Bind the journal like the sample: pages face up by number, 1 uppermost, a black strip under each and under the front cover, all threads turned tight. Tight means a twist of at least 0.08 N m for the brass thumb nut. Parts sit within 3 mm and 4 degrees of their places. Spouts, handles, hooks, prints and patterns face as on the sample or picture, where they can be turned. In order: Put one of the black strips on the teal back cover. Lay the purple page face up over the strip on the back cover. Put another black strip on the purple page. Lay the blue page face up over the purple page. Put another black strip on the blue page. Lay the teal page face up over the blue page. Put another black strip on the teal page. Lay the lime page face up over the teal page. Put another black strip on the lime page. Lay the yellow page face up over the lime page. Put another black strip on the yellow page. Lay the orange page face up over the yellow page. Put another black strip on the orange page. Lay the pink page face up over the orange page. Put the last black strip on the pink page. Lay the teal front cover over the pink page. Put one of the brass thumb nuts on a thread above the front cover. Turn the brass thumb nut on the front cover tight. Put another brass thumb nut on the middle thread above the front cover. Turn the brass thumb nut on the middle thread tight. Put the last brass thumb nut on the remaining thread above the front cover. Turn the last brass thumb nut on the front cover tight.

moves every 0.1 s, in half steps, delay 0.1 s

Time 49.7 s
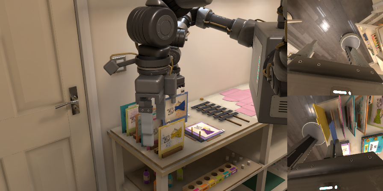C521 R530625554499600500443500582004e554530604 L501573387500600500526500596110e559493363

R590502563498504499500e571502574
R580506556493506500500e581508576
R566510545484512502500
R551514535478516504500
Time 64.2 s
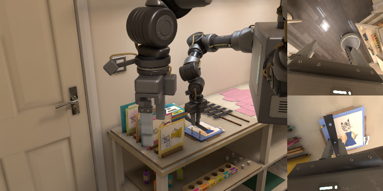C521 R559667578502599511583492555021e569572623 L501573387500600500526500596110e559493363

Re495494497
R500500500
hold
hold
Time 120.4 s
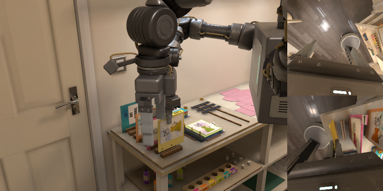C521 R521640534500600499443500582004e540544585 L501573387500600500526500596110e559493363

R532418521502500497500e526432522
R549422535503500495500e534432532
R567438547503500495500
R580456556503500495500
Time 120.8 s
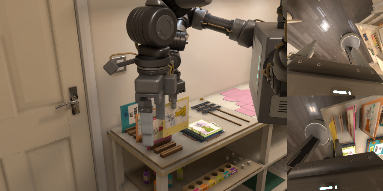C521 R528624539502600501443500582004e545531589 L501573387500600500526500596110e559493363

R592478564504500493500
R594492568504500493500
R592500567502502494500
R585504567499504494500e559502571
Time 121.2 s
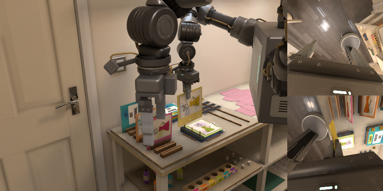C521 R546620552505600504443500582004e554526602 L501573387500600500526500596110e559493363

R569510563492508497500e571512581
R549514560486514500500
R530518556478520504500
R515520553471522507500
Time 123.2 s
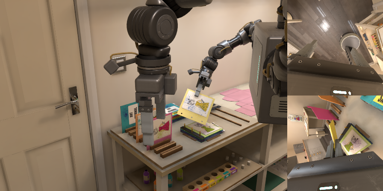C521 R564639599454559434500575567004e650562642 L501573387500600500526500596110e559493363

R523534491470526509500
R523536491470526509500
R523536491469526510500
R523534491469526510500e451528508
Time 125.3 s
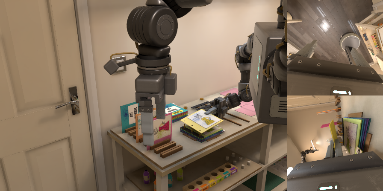C521 R576663595418511444503599515004e638592637 L501573387500600500526500596110e559493363

R500512500
R500516500498502499500
R500518500496502495500
R500520500494502491500e505508496
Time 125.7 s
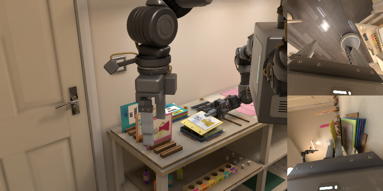C521 R576666595418511444504599514004e638595636 L501573387500600500526500596110e559493363

R497522501495500487500e508502498
R499518502493500488500
R499510502496500492500
R498504499498500496500
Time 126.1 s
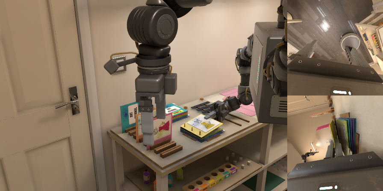C521 R576670595419515444512599509004e639596636 L501573387500600500526500596110e559493363

hold
R500500500
hold
R500500500500500500519
hold
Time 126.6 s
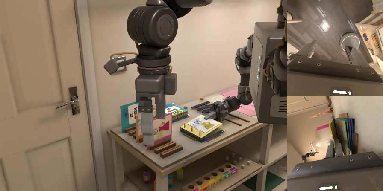C521 R576670595419516443513599509004e639596636 L501573387500600500526500596110e559493363

hold
hold
hold
R505500503
R512500508
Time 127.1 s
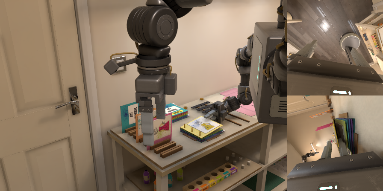C521 R576670595419516444513599509023e639596636 L501573387500600500526500596110e559493363

R523500516
R533500522
R538498526
R540496527
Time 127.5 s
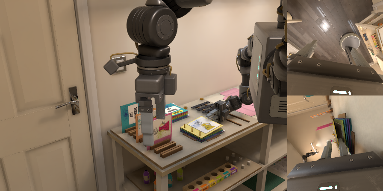C521 R580670598419516444513599509023e641596635 L501573387500600500526500596110e559493363

R537490527500502500500
R534484528499504497500e532478502
R526478530498508489500e531460511
R519478529497512483508e526446515
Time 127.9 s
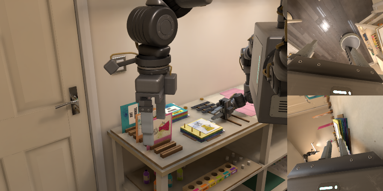C521 R588668604418516445514599509023e646594635 L501573387500600500526500596110e559493363

R509486533496518478500e516444516
R504494534496524473500e510446514
R500500536496526471500
R500502536494526469500
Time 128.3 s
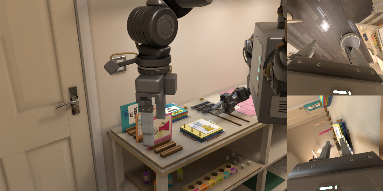C521 R590665610415527454529596503031e649583638 L501573387500600500526500596110e559493363

R503502536494526469500
R504500537495526468500
R503500536495526468500
R503502536495526468500
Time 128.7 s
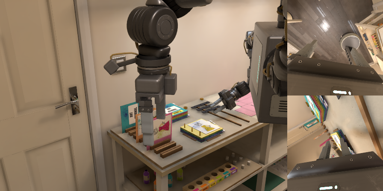C521 R591666618416545469549587492031e651572640 L501573387500600500526500596110e559493363

R504502534494526469500
R505502535494526469500
R505500535495526468500
R507500533495526468500
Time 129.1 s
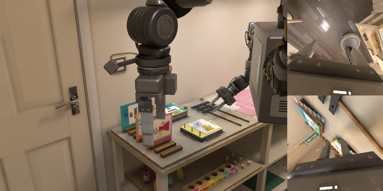C521 R591666625423561482564574478031e653561641 L501573387500600500526500596110e559493363

R507500533494526469500
R507502533494526469500
R507504536495526468500
R507508533495526468500
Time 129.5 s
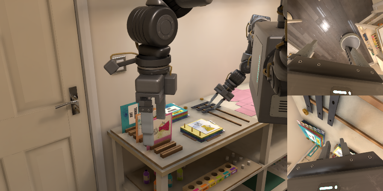C521 R593667632436577492573557463031e654553641 L501573387500600500526500596110e559493363

R507510533494526469500
R508514532494526469500
R509516533495526468500
R510518531493526467500
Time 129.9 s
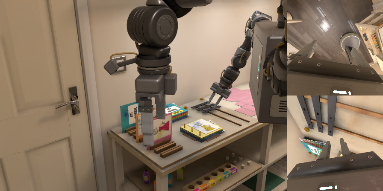C521 R594669639454589499575539447031e654550640 L501573387500600500526500596110e559493363

R510516531493526467500
R509516530495526468500
R510516528495526468500
R510516528494524469500
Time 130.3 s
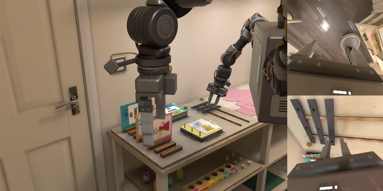C521 R596672645475597502570519432031e651555641 L501573387500600500526500596110e559493363

R508514527495522472500
R509512523495520475500
R506508516498514482500
R504504508499508487500
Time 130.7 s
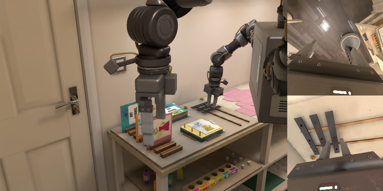C521 R598675651494600501560504420031e646563643 L501573387500600500526500596110e559493363

hold
hold
hold
R500506500
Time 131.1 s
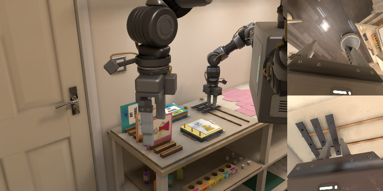C521 R598675652500600500557500418031e644566643 L501573387500600500526500596110e559493363

R502512501
R502520501
R500524500
R500522500
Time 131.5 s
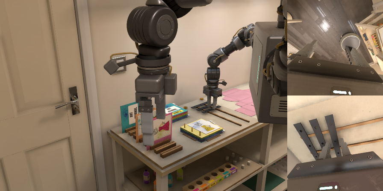C521 R598678652500600500558500418031e643567643 L501573387500600500526500596110e559493363

R500514500
R500506500500502500500
hold
hold
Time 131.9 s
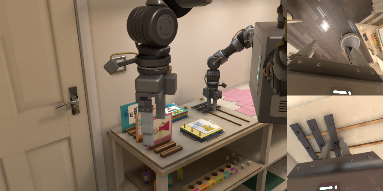C521 R598681652500600500557500418031e642569643 L501573387500600500526500596110e559493363

R500500500500500500469
hold
hold
hold
hold
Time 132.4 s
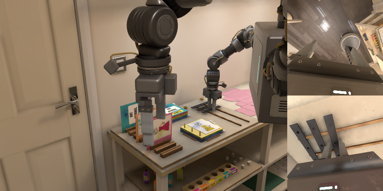C521 R598681652500600500557500418021e642570643 L501573387500600500526500596110e559493363

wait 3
R500490500
R499480497500498500500
R495468489500492500500
R490462476500486500500
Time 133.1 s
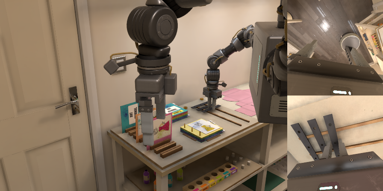C521 R598679652500600500557500418021e643568643 L501573387500600500526500596110e559493363

R477464458501476498500
R470470444502466497500
R464476435502460497500
R465478433501460498500
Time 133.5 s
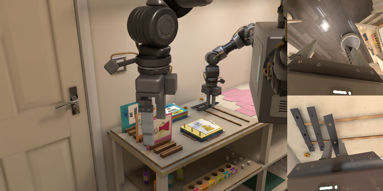C521 R594672644501600501570500428021e643567643 L501573387500600500526500596110e559493363

R465480433501460498500
R464480432502458497500
R464484432502458497500
R464490432501460496500
